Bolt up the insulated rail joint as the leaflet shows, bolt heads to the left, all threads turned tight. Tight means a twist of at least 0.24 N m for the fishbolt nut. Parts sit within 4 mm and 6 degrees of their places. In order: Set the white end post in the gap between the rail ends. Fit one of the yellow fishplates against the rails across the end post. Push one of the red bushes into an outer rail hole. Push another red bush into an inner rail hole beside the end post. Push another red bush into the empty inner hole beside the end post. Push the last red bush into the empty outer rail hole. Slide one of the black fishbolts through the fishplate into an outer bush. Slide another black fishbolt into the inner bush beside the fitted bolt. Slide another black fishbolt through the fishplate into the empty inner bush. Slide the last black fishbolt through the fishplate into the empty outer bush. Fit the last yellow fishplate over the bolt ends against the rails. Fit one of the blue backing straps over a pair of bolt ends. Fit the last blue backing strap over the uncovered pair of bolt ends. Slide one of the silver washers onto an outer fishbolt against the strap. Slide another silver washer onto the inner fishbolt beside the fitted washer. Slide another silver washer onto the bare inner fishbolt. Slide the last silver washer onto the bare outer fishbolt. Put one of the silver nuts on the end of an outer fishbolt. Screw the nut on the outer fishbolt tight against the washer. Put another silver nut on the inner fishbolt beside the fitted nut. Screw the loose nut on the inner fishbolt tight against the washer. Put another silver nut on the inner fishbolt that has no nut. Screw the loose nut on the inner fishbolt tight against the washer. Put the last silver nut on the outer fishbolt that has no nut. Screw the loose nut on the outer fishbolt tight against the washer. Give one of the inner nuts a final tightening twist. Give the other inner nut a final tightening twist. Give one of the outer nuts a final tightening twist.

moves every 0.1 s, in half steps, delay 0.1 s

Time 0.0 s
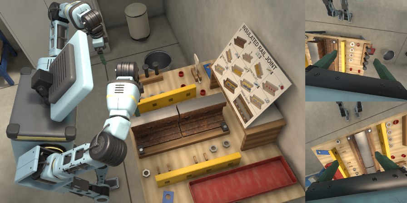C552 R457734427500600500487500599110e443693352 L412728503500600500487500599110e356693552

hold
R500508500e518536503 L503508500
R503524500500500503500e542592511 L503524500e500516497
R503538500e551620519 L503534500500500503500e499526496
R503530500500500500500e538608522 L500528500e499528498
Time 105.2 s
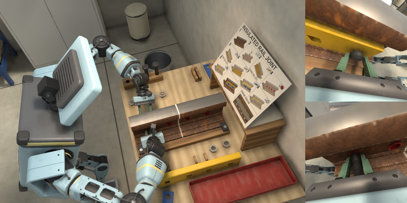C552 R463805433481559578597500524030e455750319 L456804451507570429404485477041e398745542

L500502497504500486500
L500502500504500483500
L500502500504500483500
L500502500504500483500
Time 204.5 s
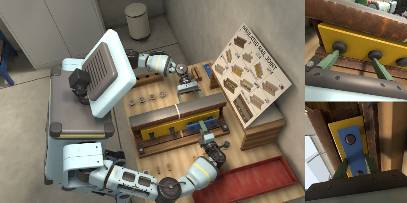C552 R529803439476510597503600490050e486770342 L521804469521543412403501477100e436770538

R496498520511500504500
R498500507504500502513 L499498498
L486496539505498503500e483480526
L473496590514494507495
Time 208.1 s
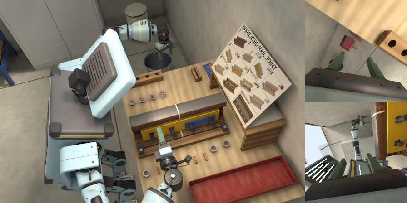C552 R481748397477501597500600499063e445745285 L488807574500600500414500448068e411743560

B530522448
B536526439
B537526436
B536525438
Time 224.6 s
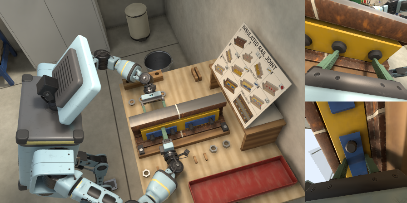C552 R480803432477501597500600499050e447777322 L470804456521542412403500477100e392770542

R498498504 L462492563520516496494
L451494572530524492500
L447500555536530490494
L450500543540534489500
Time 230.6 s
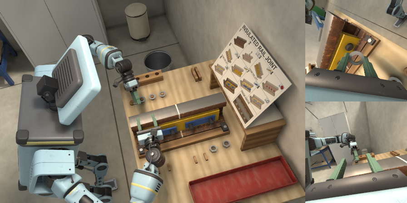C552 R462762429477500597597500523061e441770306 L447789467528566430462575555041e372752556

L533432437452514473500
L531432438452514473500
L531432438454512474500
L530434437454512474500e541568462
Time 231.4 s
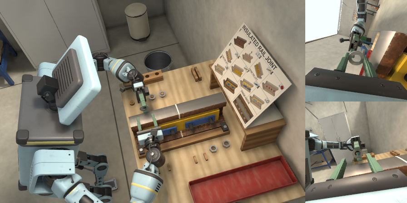C552 R462762429477500597597500523061e441770306 L460762438524501403499600501041e388775542

hold
hold
hold
hold
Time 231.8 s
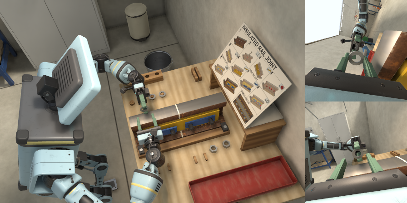C552 R462762429477500597597500523061e441770307 L460762437524500403500600500041e390776541

R498506525
R494510551
R494510553
R493506541
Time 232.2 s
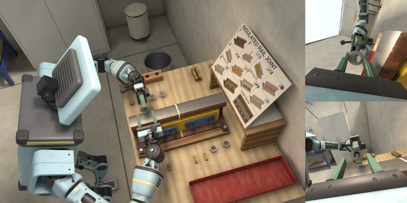C552 R462763436477500597597500523061e444772311 L460762437524500403500600500041e390776541

R492502531
R494498524
R498500515
hold
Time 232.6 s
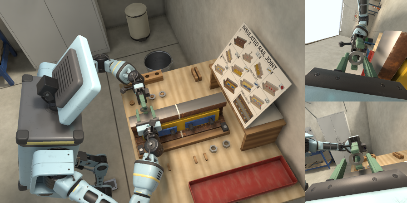C552 R460764442477500597597500523061e447772316 L460762437524500403500600500041e390776541

R500500500
R499500498500500500468
hold
R500500500
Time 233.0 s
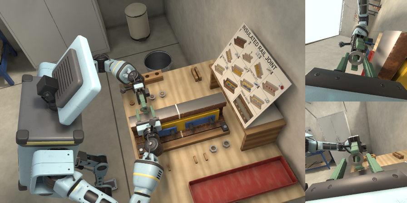C552 R460764442477500597597500523052e447772317 L460762437524500403500600500041e390776541

hold
hold
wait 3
L500500500500500500526
hold
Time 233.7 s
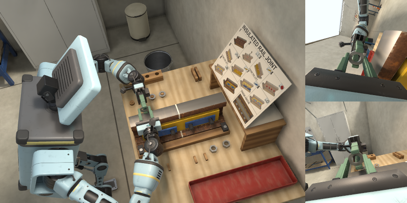C552 R460764442477500597597500523040e447772317 L460762437524500403500600500040e390776541

hold
hold
hold
hold
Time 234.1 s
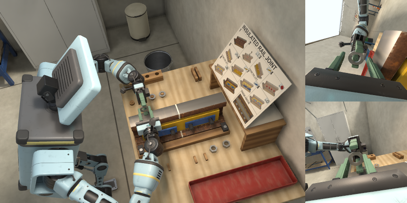C552 R460764442477500597597500523040e447772317 L460762437524500403500600500066e390776541

R504508480 L495500515
R514522443 L489500545500500503500
R518544423 L486502557499498511472
R515568429e456526456 L488502550500496521500
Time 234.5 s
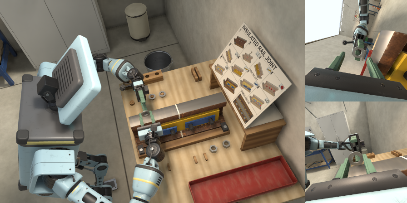C552 R462767434477500597597500523040e444774313 L459762443524501403498600500066e386776543

R513584438e458530467 L490506540499494530460
R512588441e459530475 L493508535499492535467
R511588443e463528479 L494516532499492541500
R512588444e467526484 L495526531498490547500
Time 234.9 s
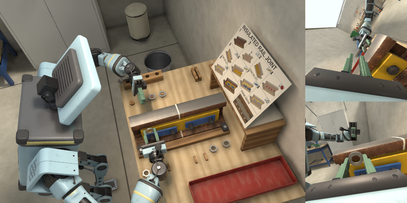C552 R465785420477500597597500523040e434780305 L457764452528507404475597499016e379771548

R507582465e479526497 L495540525498488552500
R500566497 L497546521498488552500
R495546515 L497552518498490552500
R498520513 L496554517499488554500e497474508
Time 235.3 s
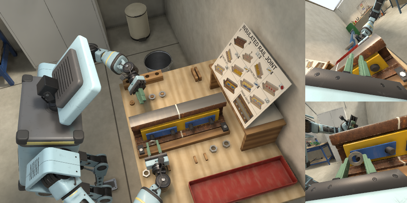C552 R466801415477500597597500523040e429786304 L456773457532517407440580494016e375765552

L496554514498488555500e498476507
R500500500 L496554514499488554500e503480503
L495556515499488554500e506484500
L495554515499488554500e508486501
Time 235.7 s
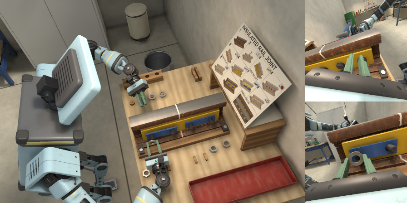C552 R465803416477500597597500523040e429787305 L455785460530530409414549487016e375760553

L495554515499490554500e510492499
L495554512498490552500e511492498
L497556500498490547500
L505560475499492533500
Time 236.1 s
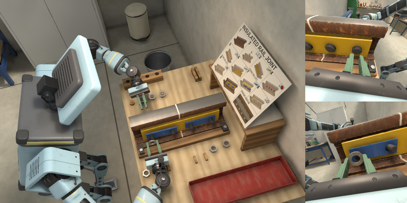C552 R465803416477500597597500523040e429787305 L454797463524540411403512479016e377758553

L506550468500496518500
L503524482
hold
hold
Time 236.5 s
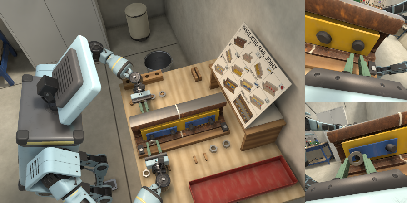C552 R466803416477500597597500523040e429787305 L455805459521542412403500477016e382761550

hold
hold
R505504512 L504500486
R507508523 L506498473
R504506526 L508500472
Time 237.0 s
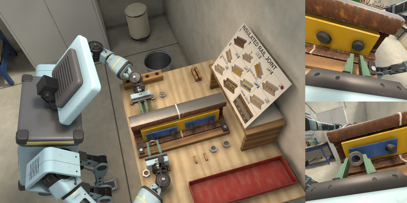C552 R466803417477500597597500523040e430788306 L455805458521542412403500477016e383761550

R500502521 L506500476
R498500513 L504500480
L502498485
L502500490
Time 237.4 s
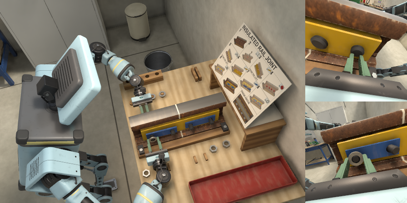C552 R466804421477500597597500523040e431789309 L456804452521542412403500477016e387761548

hold
hold
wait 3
R500502497
hold
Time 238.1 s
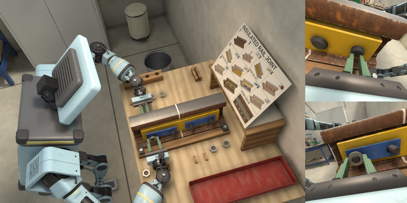C552 R466804422477500597597500523040e431789309 L457804452521543412403500477016e387761548

R500500497
hold
hold
R499500508
R496500520
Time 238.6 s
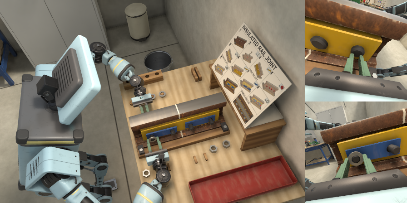C552 R466804422477500597597500523040e431789309 L457804452521543412403500477016e387761548

R494500524
R494500521
R496500514
R497502508500500500517 L499498496501498502500
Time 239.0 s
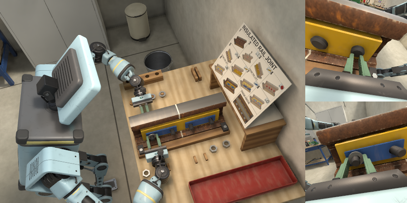C552 R465804426477500597597500523040e432790312 L457804452521543412403500477016e387761548

L492494531507492508500
L485492568513484515507
L486494578521476521500e466430527
R494500505 L490500565528470526509
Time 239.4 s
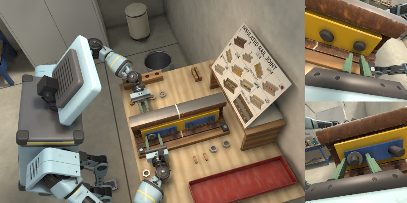C552 R465804426477500597597500523056e432790312 L455804462525551418405494468023e383756551

L492500555531468529500
R496498501 L492500555529468530506
R501488483 L491500556529466530500
R509470465 L489500555530466532507
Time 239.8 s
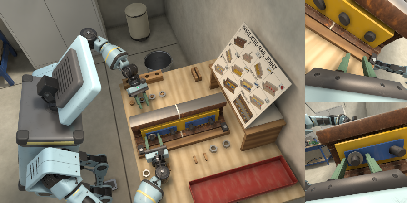C552 R465804426477500597597500523057e432790312 L453804474529573438418486444036e380739553

R513434478 L489498555532466530500
R509400508500498500503e527454492 L489500555531466529506e508466491
R508384527e538448501 L488500556529466530500e511478491
R506384532500500500500e538448507 L486498557530466532507e515486490
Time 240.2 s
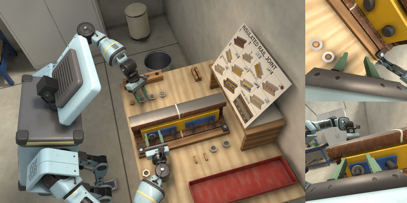C552 R467787424477500597597500523060e434784308 L451804486524590464439485422049e380728552

R507384529e536450508 L486496554532468530500
R505390524e535450512 L485498553531468529504
R503434516e521468508 L485512550527470527500
R500476506 L487522543524474524500e525506489
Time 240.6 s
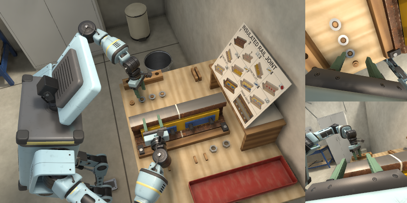C552 R469763430477500597597500523060e443772310 L448803499508599491463495407060e385724549

L491518524514484517500e516518497
hold
L500498500
hold
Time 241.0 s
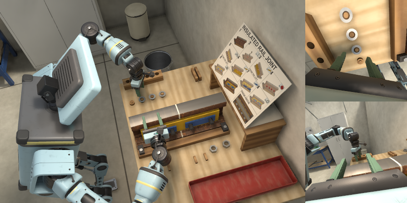C552 R469762430477500597597500523060e444771310 L446806503500600500472500404060e388725548

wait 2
R501500502
hold
R500500503
hold
R500500500
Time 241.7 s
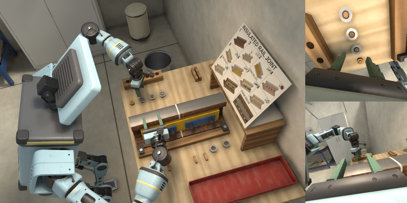C552 R469762430477500597597500523060e444771310 L446806503500600500472500404060e388725548

hold
L500518500
L496552501
L494570502
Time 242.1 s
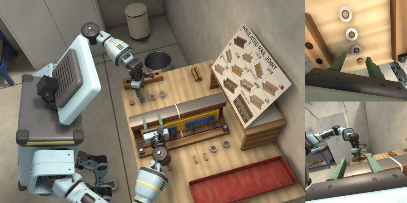C552 R469762430477500597597500523060e444771310 L446809503500600500472500404060e389726548

L496566501
L497556500502500499500e510538499
L498548501e503534503
L498532501e503522500
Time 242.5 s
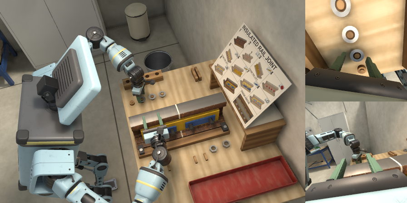C552 R469762430477500597597500523060e444771310 L445823503500600500472500404060e391734547

L500514500
hold
hold
L500498500500500500469
hold
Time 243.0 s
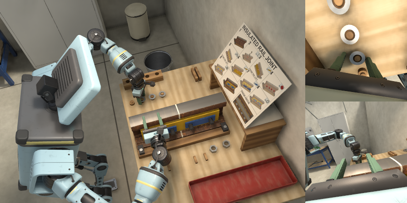C552 R469762430477500597597500523060e443771310 L445826503500600500472500404060e392736547

hold
hold
hold
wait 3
L502466496496500501500
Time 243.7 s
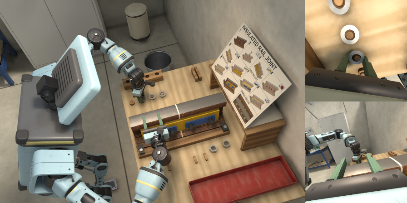C552 R469762430477500597597500523060e443771310 L445826503500600500472500404040e392736547

L505434485489498499500
L511426461473492500500
L517434437456488501500
L523438429446488502500
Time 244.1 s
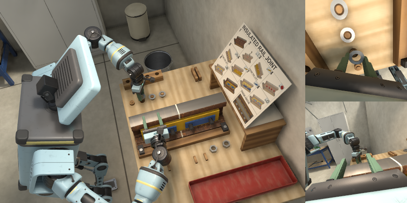C552 R469762430477500597597500523060e443771310 L446815499500599490474490404040e388734549

L525440428445486501500
L523438426445486501500
L522436428446486499500e497514503
L523436429448486501500
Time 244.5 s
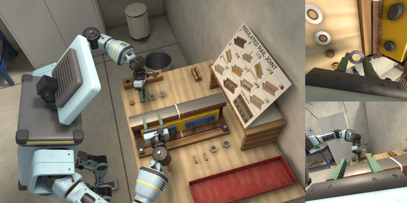C552 R469762430477500597597500523060e443771310 L451801483502588452484452413040e386737550

L524436431446486502500
L526436432445486501500
L526434432446486499500
L524432434446486499500
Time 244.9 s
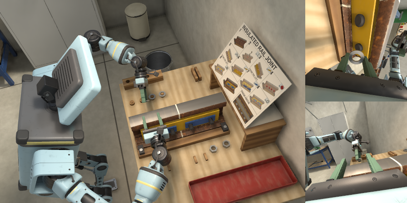C552 R469762430477500597597500523060e444771310 L457785466509558419494419442040e387744550

L524432434445486501500
L525434438445486501500
L525436438448486501500
L528444425456488501500
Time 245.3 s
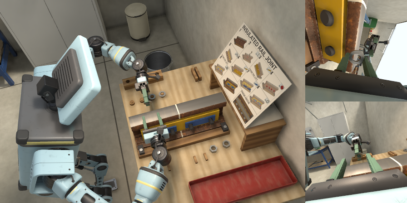C552 R469762430477500597597500523060e444771310 L462772453516526405498404474040e388752549

L527456418464490502500
L516474446479494500500
L505492482
hold
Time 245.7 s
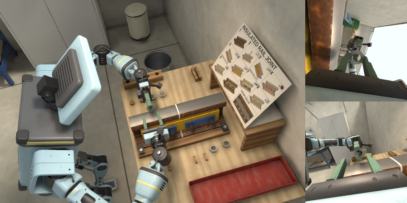C552 R469763430477500597597500523060e444771310 L467762438523500403500400500040e395762543

L498500501500500500500
R501502504
R504506526
R504508547
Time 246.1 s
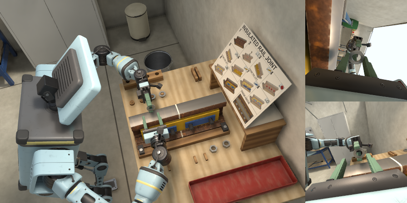C552 R469763431477500597597500523060e444771311 L467762438523500403500400500040e395763543

R501508550
R497504540
R495500531
R494500524
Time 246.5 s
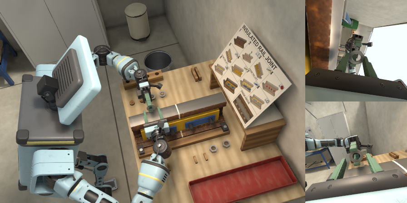C552 R469764440477500597597500523060e448773318 L467762439523500403500400500040e395763543

R498500515
R500500506
hold
R499500498500500500469
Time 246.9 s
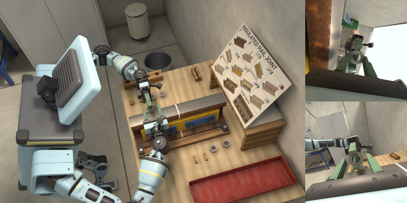C552 R469764444477500597597500523060e449773321 L467762438523500403500400500040e395763543

hold
hold
hold
hold
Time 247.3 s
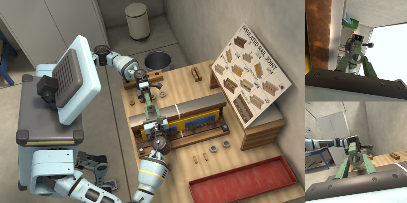C552 R468764444477500597597500523040e449773321 L467762438523500403500400500040e395763543

hold
L500500500500500500526
hold
hold
hold
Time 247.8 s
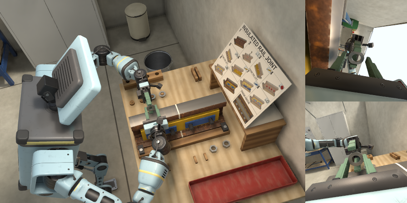C552 R468764444477500597597500523040e449773321 L467762438523500403500400500065e395763543

hold
hold
R511510479 L496500517
R529526445 L490500543e473492521
R546548431 L493502556505502490474e473488521
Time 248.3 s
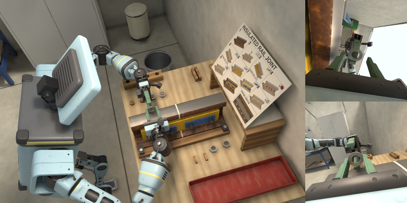C552 R470766440477500597597500523040e448773320 L466762441523500403500400500066e394763543

R556570443 L506504553511506477500
R561584457 L520506547516508467460
R562588462e495528518 L523510541518508463467
R562586462e500522524 L522514537521510460500
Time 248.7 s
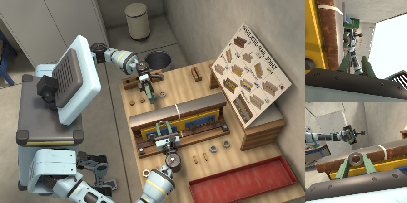C552 R482781428477500597597500523040e444780317 L468763452520505402481402492027e390761546

R561588460e503522534 L522522534521512457500
R548582476e504524541 L522532531521512455500
R524572506e504524541 L519544528523510453500
R506552519e502518533 L515552524526510454500
